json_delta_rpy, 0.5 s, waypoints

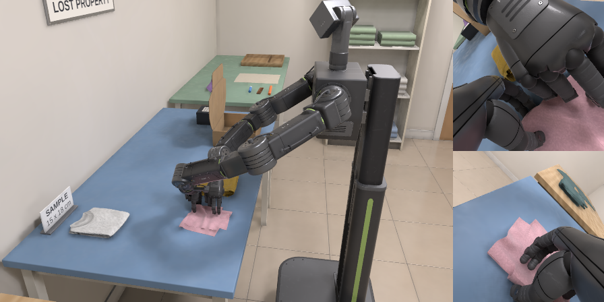R 448 252 13, 0 6 -100, 0 100 6, 28, tips 13 16 104, 20 57 105, 5 57 105, -8 34 56, -18 33 50. L 532 252 13, 0 4 -100, 0 100 4, 25, tips 13 -20 104, 20 -58 105, 5 -57 105, -8 -34 56, -18 -33 50. Base. Camera 182 1440 821, 17 -89 -42, -98 -19 -1

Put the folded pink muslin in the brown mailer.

{"right": {"position": {"x": 0.0, "y": 8.4, "z": -0.9}, "rotation": {"roll": 0.4, "pitch": -0.1, "yaw": 0.0}, "grip": 0.18, "thumb": {"thumb_x": -0.1, "thumb_y": 7.3, "thumb_z": 0.2}, "index": {"index_x": 0.0, "index_y": -7.7, "index_z": 0.0}, "middle": {"middle_x": 0.0, "middle_y": -7.7, "middle_z": 0.1}, "ring": {"ring_x": -0.1, "ring_y": 0.4, "ring_z": -0.3}, "little": {"little_x": 0.2, "little_y": 0.0, "little_z": -0.1}}, "left": {"position": {"x": -0.6, "y": 8.4, "z": -1.9}, "rotation": {"roll": 0.0, "pitch": 0.0, "yaw": -0.1}, "grip": 0.13, "thumb": {"thumb_x": 0.1, "thumb_y": -6.9, "thumb_z": 0.0}, "index": {"index_x": 0.2, "index_y": 9.1, "index_z": 0.2}, "middle": {"middle_x": 0.0, "middle_y": 8.9, "middle_z": 0.1}, "ring": {"ring_x": 0.2, "ring_y": -0.1, "ring_z": 0.4}, "little": {"little_x": 0.3, "little_y": 0.7, "little_z": 0.0}}, "base": {"forward": 0.0, "left": -0.1, "turn_left": 0.0}}
